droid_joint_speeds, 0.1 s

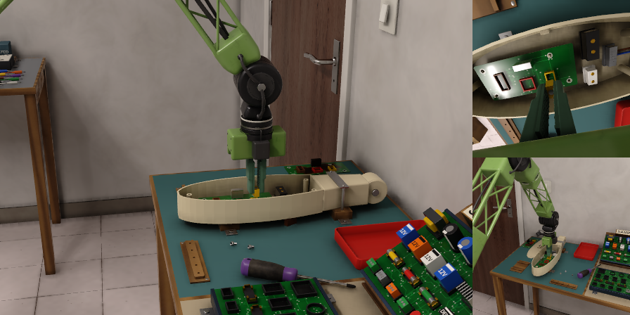R joints 4 42 103 0 35 84, 857 -54 863, 0 0 -100, 100 4 0, 9. Torso joints 593. Base. Camera 583 -1249 1414, 18 92 -36, 98 -19 0

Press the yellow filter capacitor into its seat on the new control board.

[0.00, 0.00, 0.01, 0.04, -0.02, 0.02, 1.00, -0.001, 0.000, 0.000, 0.00]
